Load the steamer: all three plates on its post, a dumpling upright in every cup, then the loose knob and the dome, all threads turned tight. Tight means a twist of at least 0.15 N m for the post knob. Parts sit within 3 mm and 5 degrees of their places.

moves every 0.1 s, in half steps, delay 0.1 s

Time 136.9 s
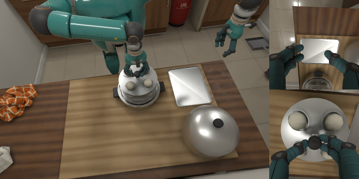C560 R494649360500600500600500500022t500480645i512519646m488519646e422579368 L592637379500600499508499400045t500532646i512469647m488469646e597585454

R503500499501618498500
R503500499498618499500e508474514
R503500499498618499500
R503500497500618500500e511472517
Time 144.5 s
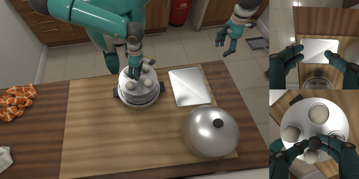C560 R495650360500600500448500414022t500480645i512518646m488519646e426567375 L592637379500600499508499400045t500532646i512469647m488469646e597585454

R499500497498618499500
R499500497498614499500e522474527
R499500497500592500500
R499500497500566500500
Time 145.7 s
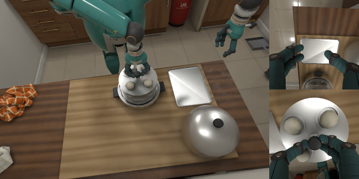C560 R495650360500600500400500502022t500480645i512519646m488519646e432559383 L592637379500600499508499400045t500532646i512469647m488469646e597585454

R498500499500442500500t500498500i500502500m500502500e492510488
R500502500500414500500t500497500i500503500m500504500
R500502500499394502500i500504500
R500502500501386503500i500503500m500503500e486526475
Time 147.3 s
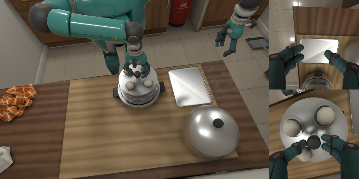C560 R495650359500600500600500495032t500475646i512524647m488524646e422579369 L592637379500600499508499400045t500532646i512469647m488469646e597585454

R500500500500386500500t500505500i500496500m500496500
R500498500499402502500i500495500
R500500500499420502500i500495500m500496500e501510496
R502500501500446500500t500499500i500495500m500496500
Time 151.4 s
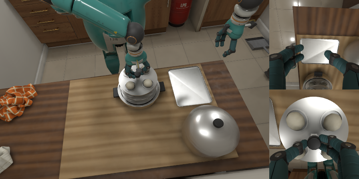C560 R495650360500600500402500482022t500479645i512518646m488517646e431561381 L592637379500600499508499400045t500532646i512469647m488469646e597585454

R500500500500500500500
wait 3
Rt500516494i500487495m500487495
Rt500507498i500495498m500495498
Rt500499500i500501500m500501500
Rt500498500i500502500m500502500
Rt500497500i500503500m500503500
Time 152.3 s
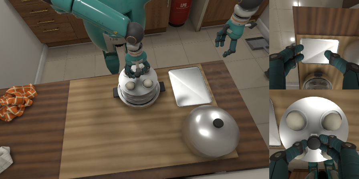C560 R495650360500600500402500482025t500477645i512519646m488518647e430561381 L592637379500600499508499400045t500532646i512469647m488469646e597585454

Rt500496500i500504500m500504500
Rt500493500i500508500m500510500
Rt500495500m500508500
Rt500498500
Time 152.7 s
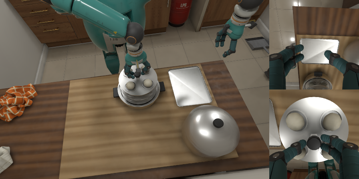C560 R495650360500600500401500483036t500472645i512525646m488525647e430561381 L592637379500600499508499400045t500532646i512469647m488469646e597585454

hold
hold
R501492498
R501478498
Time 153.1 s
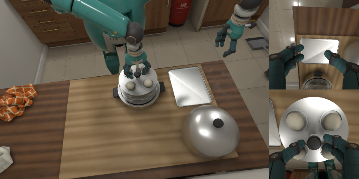C560 R495650360500600500402500483041t500471645i512528646m488528647e430561381 L592637379500600499508499400045t500532646i512469647m488469646e597585454

R501460496
R498446495
R490452488
R482468479
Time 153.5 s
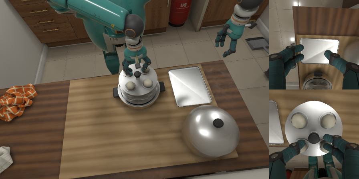C560 R494641359500600500402500483041t500471645i512528646m488528647e429558382 L592637379500600499508499400045t500532646i512469647m488469646e597585454

R473484464
R462494452e473502492
R467498458
R479498471
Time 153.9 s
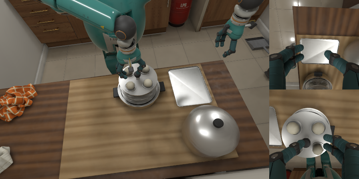C560 R488638351500600500401500483041t500471645i512528646m488528647e424558381 L592638379500600499508499400045t500532646i512469647m488469646e597585454

R490500486
hold
R498500499
hold
R500500500
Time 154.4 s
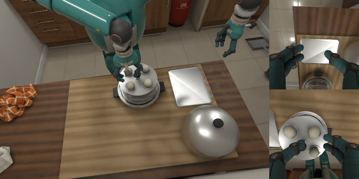C560 R486638348500600500402500483041t500471645i512528646m488528647e422559380 L592637379500600499508499400045t500532646i512469647m488469646e597585454

B500501495
B499505485
B499509472
B499512459
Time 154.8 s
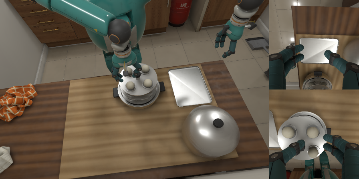C560 R484638348500600500401500485041t500471645i512528646m488528647e421559382 L591637377500600499506499400045t500532646i512469647m488469646e597585452

B498515448
B498518439
B498520432
B498521428
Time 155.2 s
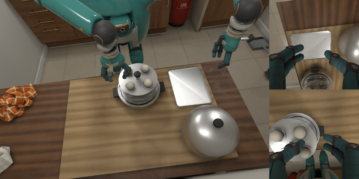C560 R469638349500600500400500502041t500471645i512528646m488528647e412559394 L580637358500600499488499401045t500532646i512469647m488469646e599585427

B498522424
B498522424
B498521426
B498520431
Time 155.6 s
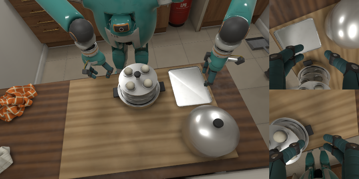C560 R451638353500600500403500525041t500471645i512528646m488528647e405559411 L561637337499600499466499406045t500532646i512469647m488469646e595585400

B498519437
B498516445
R500500500499500502500 B498513455
B499510467
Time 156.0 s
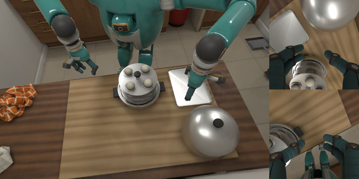C560 R437638360500600500409500542041t500471645i512528646m488528647e403559424 L543637324499600499449499414046t500532646i512469647m488469646e588585381

B499506479
B500502491
hold
hold
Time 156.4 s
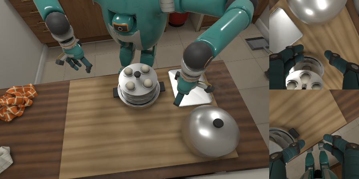C560 R433638362499600500412500547041t500471645i512528646m488528647e403559427 L537638321499600499445499417046t500532646i512469647m488469646e586585377

hold
hold
L508500495t500501500m500499500
L518498485
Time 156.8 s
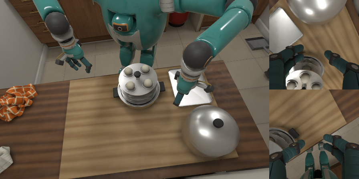C560 R433638362499600500412500547041t500471645i512528646m488528647e403559427 L536637321499600499445499417046t500532646i512469647m488469646e586585377

L536498473
L552496462
L565496451
L571496445
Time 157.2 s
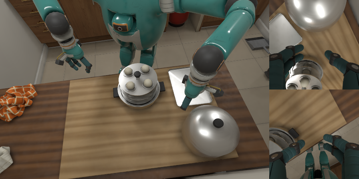C560 R433638362499600500412500547041t500471645i512528646m488528647e403559427 L544637315499600499445499417047t500533646i512469647m488468646e586586377

L575496442
L576498445
L567504452
L556512459
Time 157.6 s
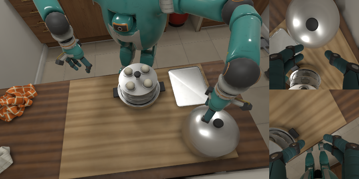C560 R433638362499600500412500547041t500471645i512528646m488528647e403559427 L559636303499600500445499417047t500533646i512469647m488468646e582588374

L536516473
L517518487
L507510494
L501504498
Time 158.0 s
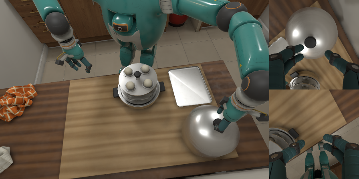C560 R433638362499600500412500547041t500471645i512528646m488528647e403559427 L568640296499600499445499417047t500533646i512469647m488468646e578591370

hold
hold
L507500505
L512500507501498498500
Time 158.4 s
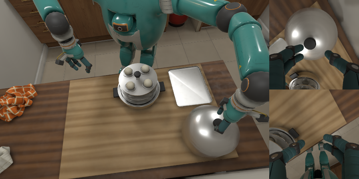C560 R433638362499600500412500547041t500471645i512528646m488528647e403559427 L568640296499600499445499417047t500533646i512469647m488468646e579591370

L514500507
L514500507
hold
hold
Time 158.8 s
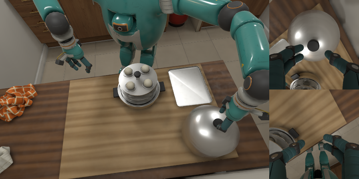C560 R433638362499600500412500547041t500471645i512528646m488528647e403559427 L571640298500600499446499416047t500533646i512469647m488468646e581591371

hold
hold
L500512500502500501500
L500526500
L500540500
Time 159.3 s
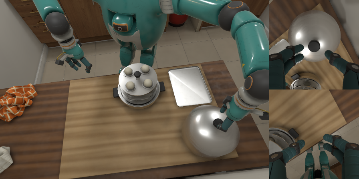C560 R433638362499600500412500547041t500471645i512528646m488528647e403559427 L571641298500600500446500416047t500533646i512469647m488468646e581591371

L500546500
L502538501
L500524500499500502500e504500506
L500510500
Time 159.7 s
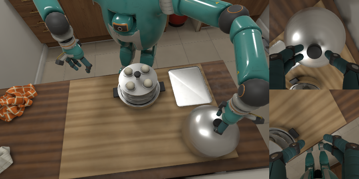C560 R433638362499600500412500547041t500471645i512528646m488528647e403559427 L571650298500600500446500416047t500533646i512469647m488468646e582594371

hold
hold
Lt500496500i500505499m500504500
Lt500495500i500506499m500505500
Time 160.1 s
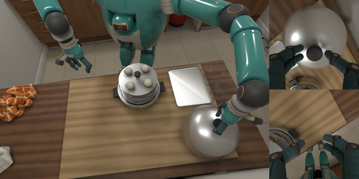C560 R433638362499600500412500547041t500471645i512528646m488528647e403559427 L571651298499600500446499416047t500533646i512469647m488468646e582594372

Lt500495500i500506500
Lt500495500i500505500m500505500
Lt500495500i500504500m500505500
Lt500495500i500505500m500505500
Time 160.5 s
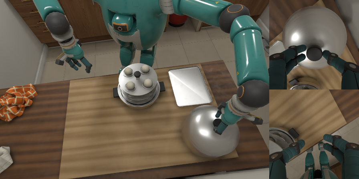C560 R433638362499600500412500547041t500471645i512528646m488528647e403559427 L571651298499600500446499416034t500527646i512476647m488474646e582594372

Lt500499500i500505500m500505500
Lt500501500i500505500m500505500
Li500500499m500505500
Li500499500m500505500
Lt500493498i500505499m500503499
Lt500481494i500513496m500511496
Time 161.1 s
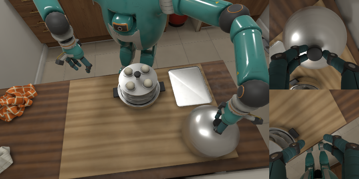C560 R433638362499600500412500547041t500471645i512528646m488528647e403559427 L571651298499600500446499416028t500525646i512480647m488480647e582594372

Lt500480493i500515495m500512495
Lt500480493i500515495m500514495
Lt500479492i500516494m500515494
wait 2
L500486500
L497470501
L488442508t500478491i500517494m500516494
L475418521t500476490i500519493m500518493
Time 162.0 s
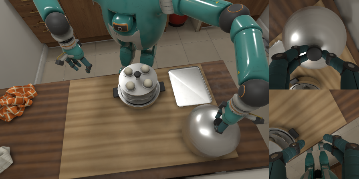C560 R433638362499600500412500547041t500471645i512528646m488528647e403559427 L571647298499600500446500416025t500524645i512480646m488481646e582592372

L457414535t500473488i500522492m500520492
L443420545t500472487i500523491m500521491
L436426551
L434428552
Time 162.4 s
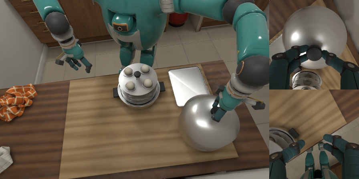C560 R433638362499600500412500547041t500471645i512528646m488528647e403559427 L561629306499600500446499416025t500523645i512481646m488481646e585585377

L431432553
L431432553500500500500
L431430553
L431432553e483468505
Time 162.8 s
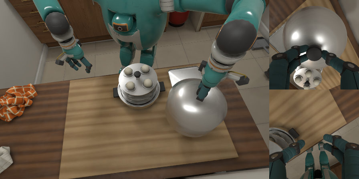C560 R433638362499600500412500547041t500471645i512528646m488528647e403559427 L548617317499600499446499416025t500523645i512481646m488481646e585581378

L430434555
L428438557
L425448560
L421462563
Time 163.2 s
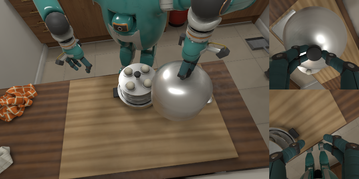C560 R433638362499600500412500547041t500471645i512528646m488528647e403559427 L534603329500600499445499416025t500523645i512481646m488481646e581575379

L416478565
L416492567
L416502567e472480496
L416506567
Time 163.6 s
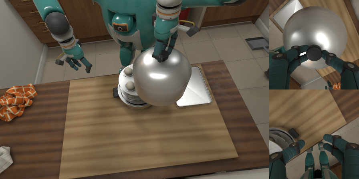C560 R433638362499600500412500547041t500471645i512528646m488528647e403559427 L516598344500600500445500416025t500523645i512481646m488481646e575571377

L421510565
L428512557
L449510541
L469504525
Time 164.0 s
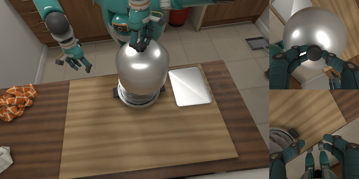C560 R433638362499600500412500547041t500471645i512528646m488528647e403559427 L499601358500600500445500416025t500523645i512481646m488481646e567567376

L488500510
hold
L500498500
hold
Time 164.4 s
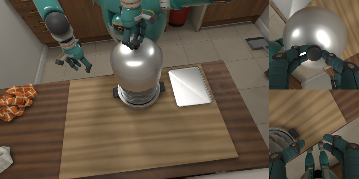C560 R433638362499600500412500547041t500471645i512528646m488528647e403559427 L495602361500600500445500416025t500523645i512480646m488481646e565567375

L500498500
L500506500
L500518500499500497500
L501536498
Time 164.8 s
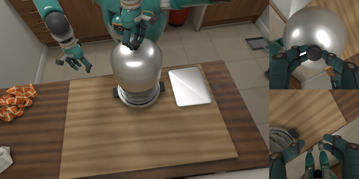C560 R433638362499600500412500547041t500471645i512528646m488528647e403559427 L495603361500600500445500416025t500523645i512480646m488481646e565567375

L498550499e508510496
L500560500
L500564500
L500570500
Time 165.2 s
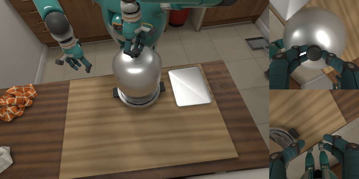C560 R433637362499600500412500547041t500471645i512528646m488528647e403558427 L495615361501600500446500416025t500523645i512480646m488481646e567570374

L500566500
L500560500
L499550502
L499534502t500473488i500524490
